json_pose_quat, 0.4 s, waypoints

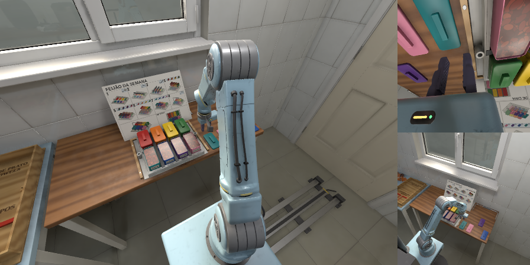R 508 -140 92, 0 1 -100, -1 100 1, 26. Base. Camera 11 147 660, 61 -32 -72, -46 -89 0
{"arm": {"position": [0.508, -0.140, 0.092], "rotation": [0.000, 0.005, -1.000, -0.003], "gripper": 0.026}, "base": [0.000, 0.000, 0.000]}

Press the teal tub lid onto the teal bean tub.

{"arm": {"position": [0.469, -0.170, 0.063], "rotation": [0.000, 0.010, -1.000, -0.003]}}
